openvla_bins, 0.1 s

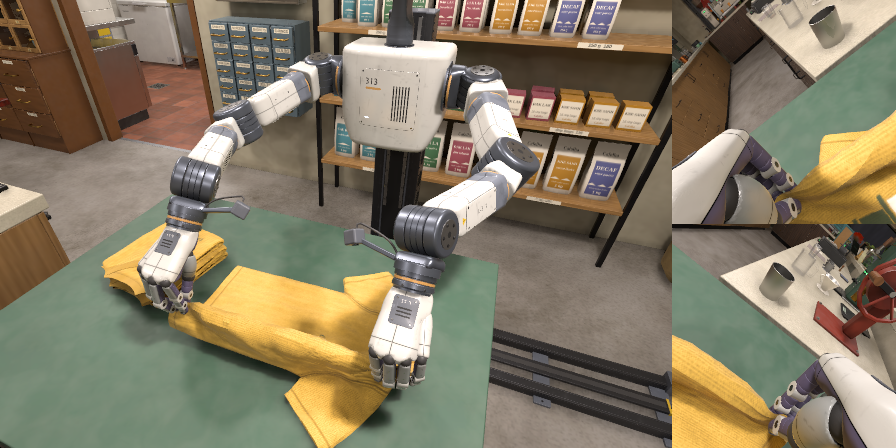R -273 143 674, -3 86 51, -37 47 -80, 0, tips 15 39 125, 22 50 126, 5 50 125, -13 47 122, -27 49 110. L 69 222 562, -3 85 52, 37 -47 80, 0, tips 16 -34 123, 21 -48 125, 3 -45 125, -12 -47 122, -27 -49 109. Base. Camera 592, 0 -82 -58

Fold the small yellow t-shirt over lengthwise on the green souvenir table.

129 123 125 128 128 128 1 128 128 128 128 128 128 128 128 128 128 128 128 128 128 128 128 123 125 126 127 129 0 128 128 128 128 128 128 128 128 128 128 128 128 128 128 128 128 128 128
